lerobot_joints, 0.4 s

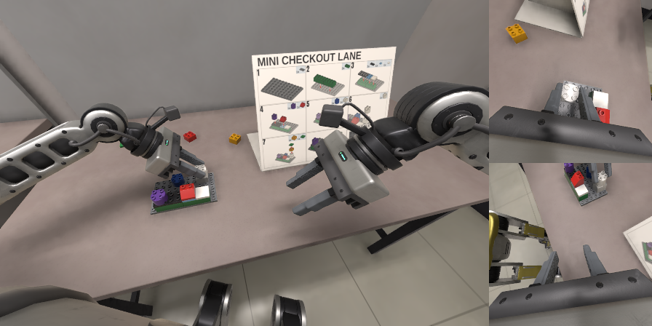R joints 68 48 -60 129 -78 76 -24, 307 -50 107, -12 58 -81, 98 20 0, 48. L joints 24 67 -24 127 -91 66 -23, 386 186 48, 27 -59 -76, -91 -41 0, 30. Torso joints 258. Base. Camera 118 15 372, 68 13 -72, 19 -98 0
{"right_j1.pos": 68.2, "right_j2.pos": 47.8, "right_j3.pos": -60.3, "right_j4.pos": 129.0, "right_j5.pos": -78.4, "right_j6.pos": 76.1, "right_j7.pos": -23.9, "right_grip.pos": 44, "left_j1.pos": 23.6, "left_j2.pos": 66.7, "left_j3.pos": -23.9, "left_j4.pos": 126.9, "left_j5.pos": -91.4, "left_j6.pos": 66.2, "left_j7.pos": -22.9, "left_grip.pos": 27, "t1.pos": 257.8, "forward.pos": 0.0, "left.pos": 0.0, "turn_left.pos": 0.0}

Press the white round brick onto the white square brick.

{"right_j1.pos": 68.3, "right_j2.pos": 47.7, "right_j3.pos": -60.3, "right_j4.pos": 128.9, "right_j5.pos": -78.3, "right_j6.pos": 76.2, "right_j7.pos": -23.8, "right_grip.pos": 44, "left_j1.pos": 24.3, "left_j2.pos": 66.2, "left_j3.pos": -24.6, "left_j4.pos": 126.6, "left_j5.pos": -91.7, "left_j6.pos": 67.2, "left_j7.pos": -23.0, "left_grip.pos": 0, "t1.pos": 256.8, "forward.pos": 0.0, "left.pos": 0.0, "turn_left.pos": 0.0}
